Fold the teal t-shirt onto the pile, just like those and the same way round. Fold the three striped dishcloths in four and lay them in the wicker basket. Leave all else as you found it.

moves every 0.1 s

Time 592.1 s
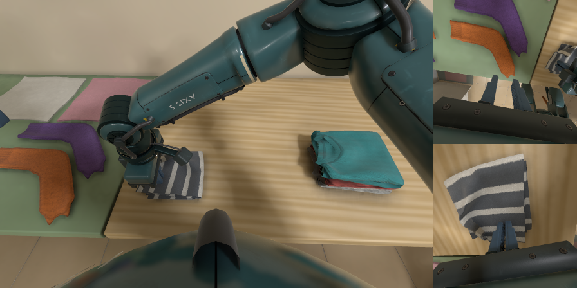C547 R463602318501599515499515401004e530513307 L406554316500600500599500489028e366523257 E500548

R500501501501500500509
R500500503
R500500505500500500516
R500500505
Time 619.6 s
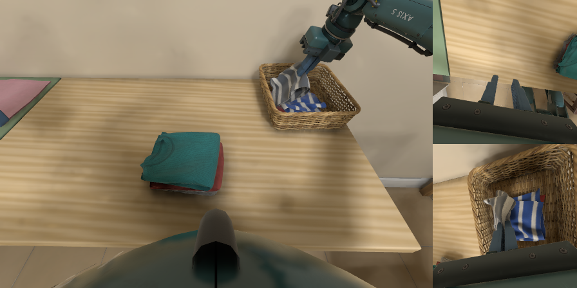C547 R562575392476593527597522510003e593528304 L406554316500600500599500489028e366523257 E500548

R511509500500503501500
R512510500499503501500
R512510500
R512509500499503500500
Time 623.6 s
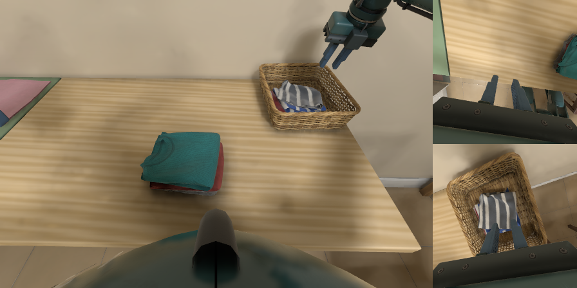C547 R576564386495596527599508490024e599521299 L406554316500600500599500489028e366523257 E500548

hold
hold
hold
R498497494499500500505 L500500500500500500508
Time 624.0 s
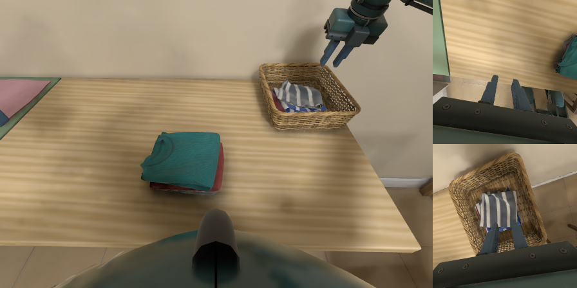C547 R575564385495596527599508490024e599520298 L406554316500600500599500489028e366523257 E500548

R495494487499499500516e507493494 L500500500500500500516
R492489479498499500500
R489487472497499499518 L500500500500500500513
R487486467496498498500 L500500500
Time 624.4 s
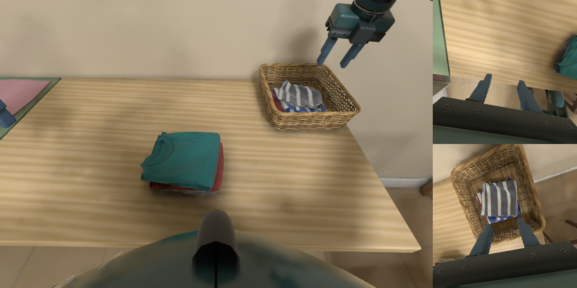C547 R571559375496597524599507491053e603517295 L406554316500600500599500489053e366523257 E500548

R486487464495498498516 L500500500500500500508
R486488464495498499500
R486490464495498499513 L500500500500500500508
R486492463495499499500
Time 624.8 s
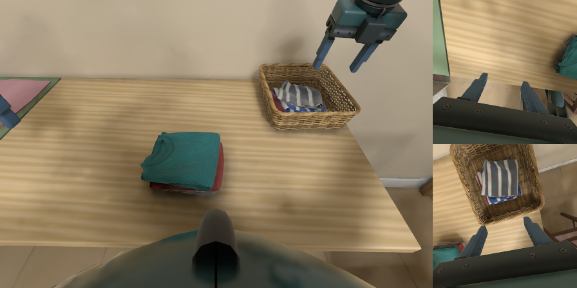C547 R565554360498598517600504493075e608514289 L406554316500600500599500489069e366523257 E500548

R486494462495499499509 L500500500500500500509
R486496462495498499500e508494489
R486497463495498500508 L500500500500500500508
R486497462495498500500
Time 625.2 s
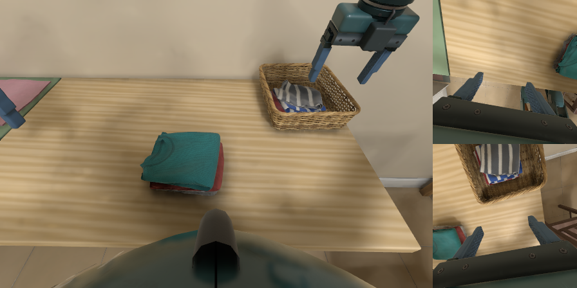C547 R559553344498599511600502495091e611512285 L406554316500600500599500489086e366523257 E500548

R486497462495498500508 L500500500500500500508
R486497462495498499500
R485498462495498499507 L500500500500500500508
R486499463495498500500e503495494
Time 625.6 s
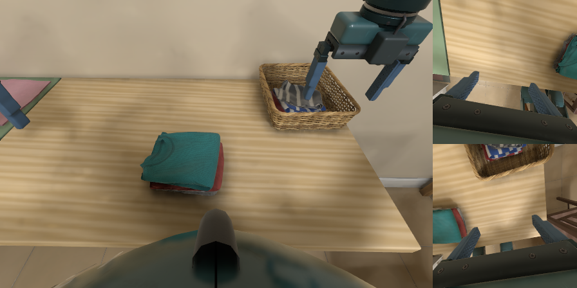C547 R553552328499600505600501498106e613512282 L406554316500600500599500489101e366523257 E500548

R487499465496498500504 L500500500500500500509
R490499472496499500500
R493500481497499500500
R497500491
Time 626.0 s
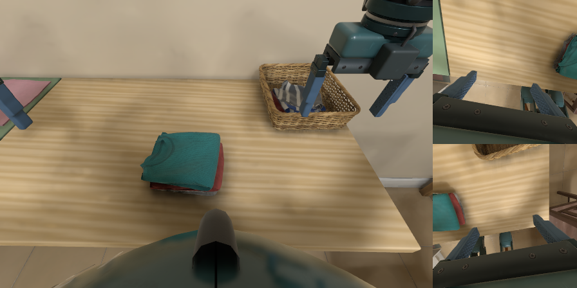C547 R550552318500600501600500500110e614510280 L406554316500600500599500489110e366523257 E500548

hold
hold
hold
hold
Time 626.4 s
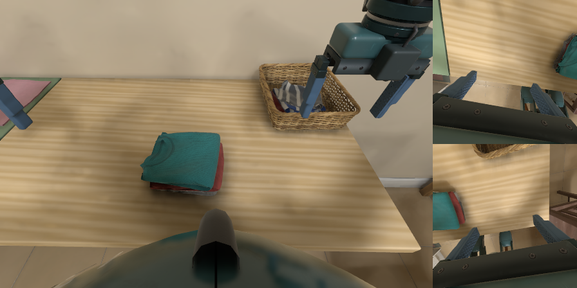C547 R549552317499600500600501500110e614511280 L406554316500600500599500489110e366523257 E500548

hold
hold
hold
hold
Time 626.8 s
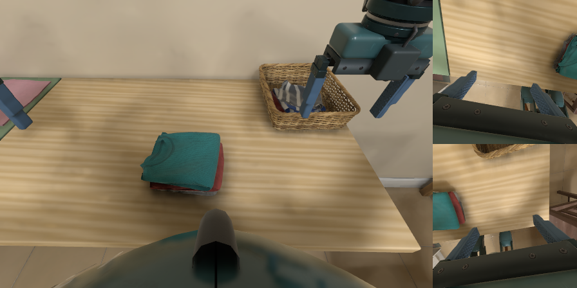C547 R549552317499600500600501500110e614511280 L406554316500600500599500489110e366523257 E500548

done
